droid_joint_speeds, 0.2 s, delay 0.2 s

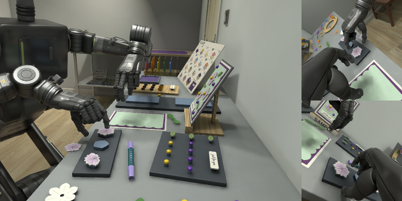R joints 65 52 -66 127 23 -56 56, 522 -107 41, 39 18 -90, 82 39 43, 36, tips 15 12 124, 15 81 125, 6 43 74, -10 40 66, -21 40 59. L joints 88 35 -66 99 92 -70 -14, 510 46 103, 1 -4 -100, -28 96 -4, 66, tips 15 -6 125, 24 -87 125, 6 -87 125, -10 -40 66, -21 -39 59. Torso joints 180. Base. Camera 956 -508 325, -50 80 -32, 84 54 3

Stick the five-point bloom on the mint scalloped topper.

[0.00, -0.04, -0.01, -0.05, -0.01, 0.01, -0.01, 0.63, 0.000, 0.000, 0.000, 0.000, 0.000, 0.000, 0.000, 0.000, 0.000, 0.000, 0.000, 0.000, 0.000, 0.000, 0.000, 0.00, 0.00, 0.00, 0.00, 0.00, 0.00, 0.00, 0.31, 0.000, 0.000, 0.000, 0.000, 0.000, 0.000, 0.000, 0.000, 0.000, 0.000, 0.000, 0.000, 0.000, 0.000, 0.000, 0.000, 0.000, 0.000, 0.00]
